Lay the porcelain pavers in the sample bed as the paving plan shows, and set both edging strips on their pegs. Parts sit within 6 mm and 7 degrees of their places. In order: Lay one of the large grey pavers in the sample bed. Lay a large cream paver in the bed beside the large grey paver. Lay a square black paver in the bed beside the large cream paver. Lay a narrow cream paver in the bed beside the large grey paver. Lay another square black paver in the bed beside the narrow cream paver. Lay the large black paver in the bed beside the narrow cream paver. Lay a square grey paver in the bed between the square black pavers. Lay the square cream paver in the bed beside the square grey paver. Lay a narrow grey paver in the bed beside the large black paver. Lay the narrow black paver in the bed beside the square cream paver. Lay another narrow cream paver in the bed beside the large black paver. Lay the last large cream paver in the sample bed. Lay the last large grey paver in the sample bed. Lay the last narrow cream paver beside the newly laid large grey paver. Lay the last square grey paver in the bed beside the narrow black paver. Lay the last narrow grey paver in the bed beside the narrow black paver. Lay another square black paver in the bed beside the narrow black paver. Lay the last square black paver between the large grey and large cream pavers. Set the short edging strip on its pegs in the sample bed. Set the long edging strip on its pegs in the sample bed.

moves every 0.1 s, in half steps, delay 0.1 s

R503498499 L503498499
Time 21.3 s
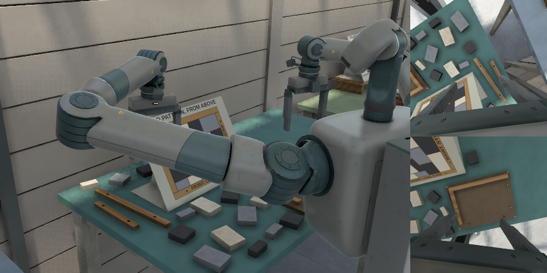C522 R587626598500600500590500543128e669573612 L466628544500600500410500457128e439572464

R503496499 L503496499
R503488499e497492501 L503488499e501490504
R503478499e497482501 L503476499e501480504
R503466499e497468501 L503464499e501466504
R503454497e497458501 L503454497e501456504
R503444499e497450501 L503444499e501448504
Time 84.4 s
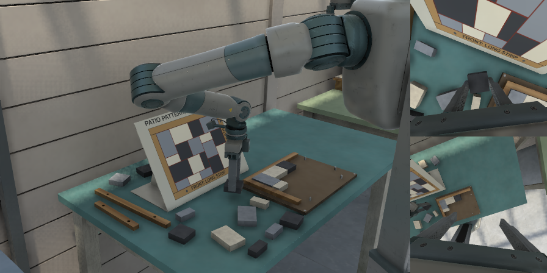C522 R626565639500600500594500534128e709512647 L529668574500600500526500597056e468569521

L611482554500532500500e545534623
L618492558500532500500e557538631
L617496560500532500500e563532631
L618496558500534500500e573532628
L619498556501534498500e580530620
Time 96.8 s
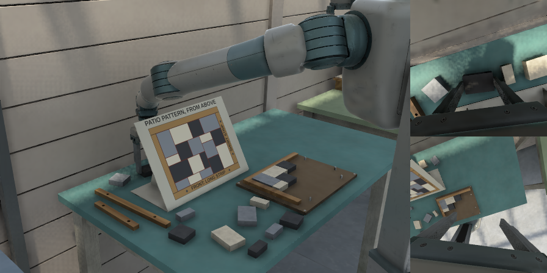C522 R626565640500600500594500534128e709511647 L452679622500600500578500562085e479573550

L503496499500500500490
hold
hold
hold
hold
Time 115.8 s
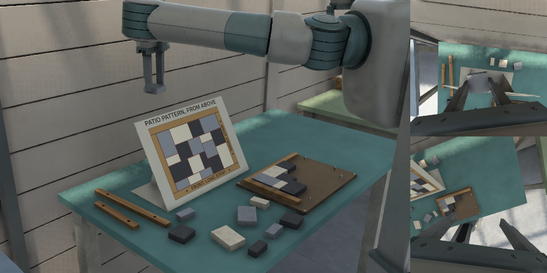C522 R626565640500600500594500534128e709512647 L462596612499600500547501588056e465528526

L640472529501506498500e515476551
L643478520500506500500
L642492503501508498500
L640504488501508498500
L637520470
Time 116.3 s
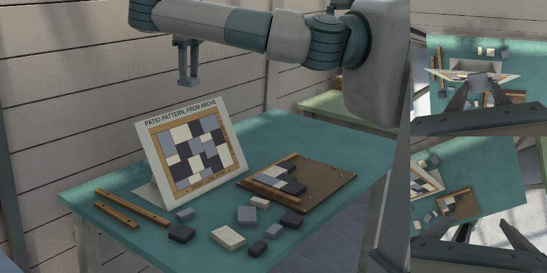C522 R626565640500600500594500534128e709511647 L494593617499600500552500585056e468524536

L634528461499506497500
L632534454499506497500e509504530
L631538451499508497500e515504540
L630544453500506500500
L630548455500506500500
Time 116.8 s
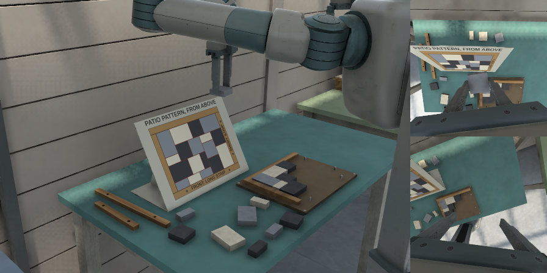C522 R626565640500600500594500534128e709511647 L519599609500600500556500583056e469524540

L625558462500506500500
L623566470499508497500
L616578478499508497500e539540588
L614584486e548544595
L607592494501506498500
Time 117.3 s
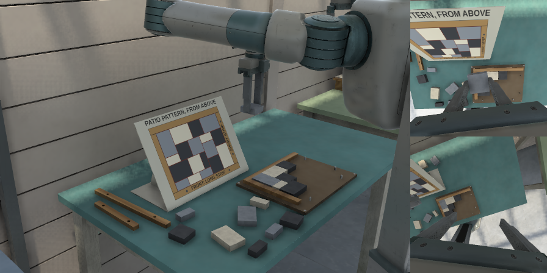C522 R626565640500600500594500534128e709512647 L545613603500600500560500580056e475530554

L602596501501506498500
L596602507501508498500
L593604512e570580583
L589606518502506501500e572580577
L586608521502506501500e576582570
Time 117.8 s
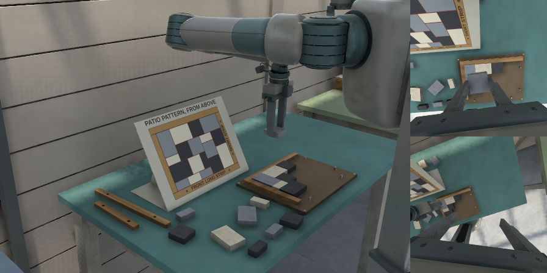C522 R626565640500600500594500534128e709511647 L566635604500600499563501577056e487543574

L584608520502508501500e581584563
L582608520500508500500e579582554
L578604518501506498500e577582543
L568596517501506498500e569576532
L551580512e554560521
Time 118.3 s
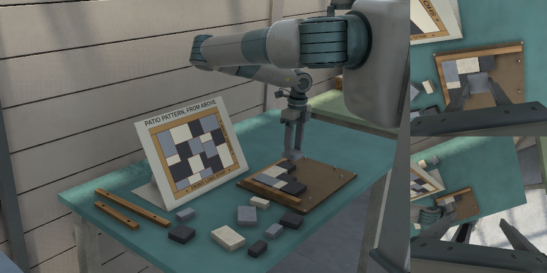C522 R626565640500600500594500534128e709512647 L583658609500600499567501574056e505561588

L534560506
L516534501
hold
hold
L499498497
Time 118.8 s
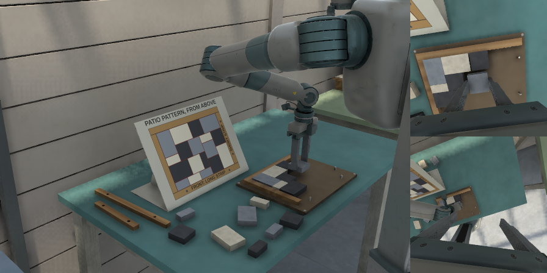C522 R626565640500600500594500534128e709511647 L589669610500600499568500573056e513570590

hold
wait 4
L496498499
hold
hold
L499498497
